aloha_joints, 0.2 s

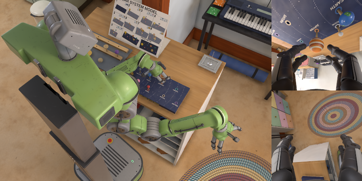R joints 52 -10 54 85 132 132 -94, 378 -574 1076, 26 -33 -91, -96 6 -29, 126, tips 18 -74 147, 18 74 147, -18 74 147, -18 -74 147. L joints -31 0 19 94 151 94 63, 537 -71 966, 49 -28 -82, 49 87 0, 57, tips 18 36 147, 18 -37 147, -18 -36 147, -18 36 147. Torso joints 815. Base. Camera -215 -575 2260, 36 37 -85, 67 -74 -3
[-0.533, 0.007, 0.331, 1.641, 2.639, 1.647, 1.092, 0.45, 0.018, 0.036, 0.147, 0.018, -0.037, 0.147, -0.018, -0.036, 0.147, -0.018, 0.036, 0.147, 0.902, -0.173, 0.944, 1.486, 2.298, 2.302, -1.638, 1.00, 0.018, -0.074, 0.147, 0.018, 0.074, 0.147, -0.018, 0.074, 0.147, -0.018, -0.074, 0.147, 0.815, 0.000, 0.000, 0.000]

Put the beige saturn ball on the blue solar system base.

[-0.518, -0.029, 0.387, 1.704, 2.590, 1.756, 1.047, 0.45, 0.018, 0.037, 0.147, 0.018, -0.036, 0.147, -0.018, -0.035, 0.147, -0.018, 0.035, 0.147, 0.902, -0.173, 0.944, 1.487, 2.298, 2.302, -1.639, 1.00, 0.018, -0.074, 0.147, 0.018, 0.074, 0.147, -0.018, 0.074, 0.147, -0.018, -0.074, 0.147, 0.815, 0.000, 0.000, 0.000]
